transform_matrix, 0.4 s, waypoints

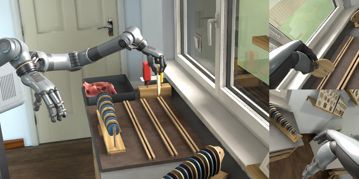R 604 -135 1209, 0 0 -100, 100 0 0, 96, tips 17 -13 122, 29 106 123, 6 107 125, -18 107 121. L 483 656 1097, 10 5 -99, -91 -40 -11, 0, tips 17 -40 123, 24 -56 125, 6 -55 124, -13 -41 59. Base. Camera 1607 -946 1727, -58 73 -34, 79 61 -5
right matrix: -0.001 1.000 -0.002 0.604 1.000 0.001 0.001 -0.135 0.001 -0.002 -1.000 1.209; gripper: 0.096; thumb: 0.017 -0.013 0.122; index: 0.029 0.106 0.123; middle: 0.006 0.107 0.125; ring: -0.018 0.107 0.121
left matrix: 0.400 -0.911 0.101 0.483 -0.917 -0.396 0.054 0.656 -0.009 -0.114 -0.993 1.097; gripper: 0.000; thumb: 0.017 -0.040 0.123; index: 0.024 -0.056 0.125; middle: 0.006 -0.055 0.124; ring: -0.013 -0.041 0.059
base: 0.000 0.000 0.000

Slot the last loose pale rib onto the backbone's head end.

right matrix: 0.000 1.000 -0.001 0.605 1.000 0.000 0.000 -0.134 0.000 -0.001 -1.000 1.209
left matrix: -0.042 -0.992 0.121 0.365 -0.999 0.042 0.000 0.631 -0.005 -0.120 -0.993 1.106; thumb: 0.023 -0.076 0.103; index: 0.022 -0.036 0.115; middle: 0.006 -0.037 0.114; ring: -0.013 -0.042 0.056
